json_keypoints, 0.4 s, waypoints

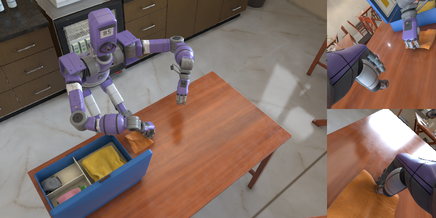R 558 -2 18, 0 -4 -100, 1 100 -4, 0, tips 15 35 125, 21 50 126, 4 49 126, -13 47 122. L 565 234 173, 6 -6 -100, -70 71 -9, 22, tips 15 -28 124, 21 -65 125, 4 -66 125, -13 -66 121. Base. Camera 1401 -590 1486, -49 41 -77, 61 79 3
{"right": {"points": [557.4, 2.6, 137.8, 557.7, -11.9, 18.2, 558.0, 8.1, 17.5], "thumb": [15.0, 34.5, 125.2], "index": [21.5, 50.3, 125.7], "middle": [3.6, 48.8, 126.1], "ring": [-12.8, 47.4, 121.6]}, "left": {"points": [557.5, 241.4, 292.8, 550.1, 248.7, 171.4, 579.6, 218.8, 175.2], "thumb": [15.4, -28.3, 124.1], "index": [21.1, -65.1, 125.2], "middle": [4.0, -65.9, 125.1], "ring": [-12.7, -65.9, 121.4]}, "base": [0.0, 0.0, 0.000]}

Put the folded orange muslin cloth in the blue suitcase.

{"right": {"points": [557.6, -0.6, 149.8, 557.7, -15.2, 30.3, 558.0, 4.8, 29.5], "thumb": [16.0, 50.5, 120.2], "index": [20.5, 41.3, 122.7], "middle": [4.2, 43.5, 123.4], "ring": [-12.7, 47.9, 121.4]}, "left": {"points": [557.8, 241.3, 292.8, 550.1, 248.9, 171.3, 580.1, 218.5, 175.1], "index": [21.1, -65.0, 125.2], "middle": [4.0, -66.4, 125.3], "ring": [-12.8, -65.3, 121.3]}, "base": [0.1, -0.1, 0.000]}
